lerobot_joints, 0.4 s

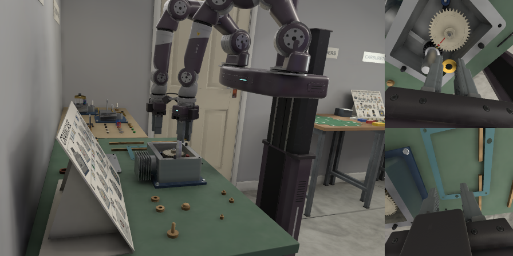R joints -1 47 34 94 -1 5 1, 394 -184 118, -1 0 -100, 1 -100 0, 40. L joints -30 30 57 82 0 11 149, 343 24 138, 0 0 -100, -87 -49 0, 23. Torso joints 907. Base. Camera 699 1017 426, -35 -91 -23, -94 34 8
{"right_j1.pos": -0.9, "right_j2.pos": 47.0, "right_j3.pos": 34.1, "right_j4.pos": 94.4, "right_j5.pos": -0.8, "right_j6.pos": 4.9, "right_j7.pos": 1.3, "right_grip.pos": 43, "left_j1.pos": -30.2, "left_j2.pos": 30.3, "left_j3.pos": 56.6, "left_j4.pos": 82.0, "left_j5.pos": 0.3, "left_j6.pos": 11.3, "left_j7.pos": 148.9, "left_grip.pos": 25, "t1.pos": 906.9, "forward.pos": 0.0, "left.pos": 0.0, "turn_left.pos": 0.0}

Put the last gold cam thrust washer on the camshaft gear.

{"right_j1.pos": 4.1, "right_j2.pos": 49.0, "right_j3.pos": 33.2, "right_j4.pos": 92.4, "right_j5.pos": -1.3, "right_j6.pos": 5.6, "right_j7.pos": -3.3, "right_grip.pos": 43, "left_j1.pos": -32.7, "left_j2.pos": 38.8, "left_j3.pos": 52.6, "left_j4.pos": 73.6, "left_j5.pos": -0.4, "left_j6.pos": 14.8, "left_j7.pos": 153.5, "left_grip.pos": 20, "t1.pos": 906.9, "forward.pos": -0.1, "left.pos": -0.1, "turn_left.pos": 0.0}
